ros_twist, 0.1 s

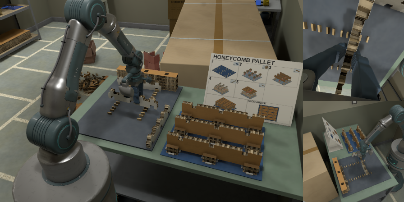R 533 -134 97, 0 0 -100, -98 21 0, 19. Base. Camera -500 -481 872, 79 20 -58, 22 -98 -5

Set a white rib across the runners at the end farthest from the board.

twist: {linear: {x: -0.073, y: -0.203, z: 0.086}, angular: {x: 0.02, y: -0.02, z: -0.57}}
gripper: {position: 0.013}
cmd_vel: {linear: {x: 0.000, y: 0.000}, angular: {z: 0.00}}
